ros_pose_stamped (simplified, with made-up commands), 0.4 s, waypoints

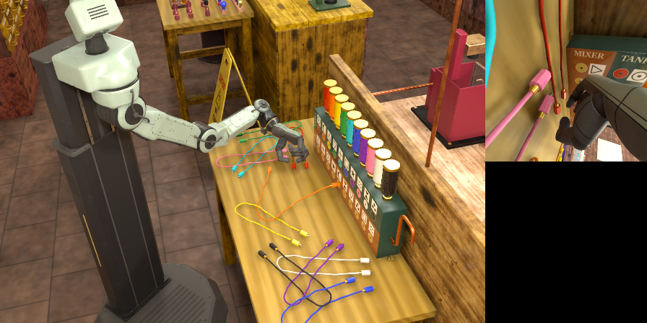R 320 568 31, 51 -66 -55, 79 61 0, 13, tips 22 34 129, 23 79 130, 8 53 90, -13 48 80. Base. Camera 1251 -811 1331, -52 60 -61, 78 62 -6
pose: {position: {x: 0.3199, y: 0.5680, z: 0.0308}, orientation: {x: 0.389, y: 0.791, z: -0.209, w: 0.423}}
gripper: {position: 0.0129}
thumb: {thumb_x: 0.0220, thumb_y: 0.0338, thumb_z: 0.1286}
index: {index_x: 0.0231, index_y: 0.0791, index_z: 0.1302}
middle: {middle_x: 0.0082, middle_y: 0.0526, middle_z: 0.0897}
ring: {ring_x: -0.0132, ring_y: 0.0481, ring_z: 0.0797}
base: {forward: 0.0000, left: 0.0000, turn_left: 0.000}

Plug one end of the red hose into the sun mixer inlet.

pose: {position: {x: 0.3155, y: 0.5635, z: 0.0104}, orientation: {x: 0.402, y: 0.785, z: -0.216, w: 0.420}}
thumb: {thumb_x: 0.0221, thumb_y: 0.0336, thumb_z: 0.1286}
index: {index_x: 0.0227, index_y: 0.0791, index_z: 0.1301}
middle: {middle_x: 0.0082, middle_y: 0.0526, middle_z: 0.0898}
ring: {ring_x: -0.0132, ring_y: 0.0481, ring_z: 0.0798}
